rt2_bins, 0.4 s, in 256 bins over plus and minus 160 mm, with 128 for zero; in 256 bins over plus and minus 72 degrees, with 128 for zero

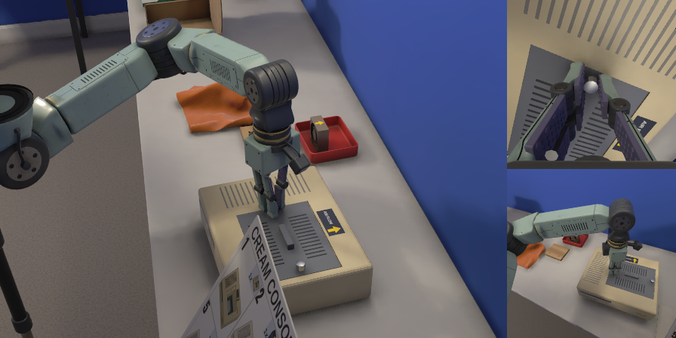R 678 -189 882, 0 0 -100, 91 41 0, 14. Camera 436 -1158 1706, 17 78 -60, 97 -24 -4

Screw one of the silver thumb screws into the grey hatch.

0 128 128 128 128 128 37 239
